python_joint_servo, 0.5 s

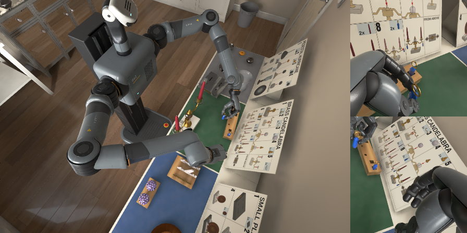R joints 95 81 -94 112 102 -40 3, 600 -181 223, 0 0 -100, 71 70 0, 38, tips 17 20 123, 26 74 125, 6 74 125, -13 40 66. L joints 81 68 -97 97 139 -26 11, 589 121 98, -33 -63 -70, -94 29 18, 3, tips 16 -32 123, 25 -58 125, 6 -45 64, -14 -43 56. Torso joints 596. Base. Camera 539 -428 996, -21 40 -89, 88 47 0
right.servo_j([1.662, 1.416, -1.643, 1.960, 1.784, -0.696, 0.054])
right.gripper.move(0.038)
right.move_thumb(0.017, 0.020, 0.123)
right.move_index(0.026, 0.074, 0.125)
right.move_middle(0.006, 0.074, 0.125)
right.move_ring(-0.013, 0.040, 0.066)
left.servo_j([1.418, 1.194, -1.697, 1.687, 2.428, -0.451, 0.192])
left.gripper.move(0.003)
left.move_thumb(0.016, -0.032, 0.123)
left.move_index(0.025, -0.058, 0.125)
left.move_middle(0.006, -0.045, 0.064)
left.move_ring(-0.014, -0.043, 0.056)
torso.move(0.596)
base.move(0.000, 0.000, 0.000)

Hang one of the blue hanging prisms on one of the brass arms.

right.servo_j([1.661, 1.416, -1.644, 1.960, 1.781, -0.694, 0.056])
left.servo_j([1.328, 1.518, -1.646, 1.983, 2.506, -0.560, -0.036])
left.gripper.move(0.000)
left.move_thumb(0.018, -0.039, 0.122)
left.move_index(0.024, -0.051, 0.122)
left.move_ring(-0.013, -0.043, 0.056)
torso.move(0.597)
